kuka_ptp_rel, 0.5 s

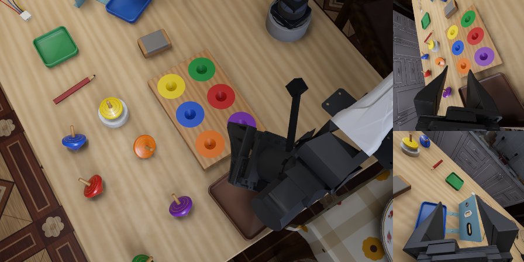R joints -52 -80 168 40 43 103, 264 -311 131, 91 2 -41, 32 -67 67, 75. L joints 0 -4 123 50 45 44, 309 156 130, 14 -71 -69, -57 51 -65, 45. Camera 534 305 813, -22 -27 -94, -76 65 -1

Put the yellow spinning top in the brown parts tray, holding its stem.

L: PTP_REL {A1 23.19, A2 6.99, A3 -14.85, A4 -12.61, A5 19.68, A6 -15.29}
L: GRIP(42.4)
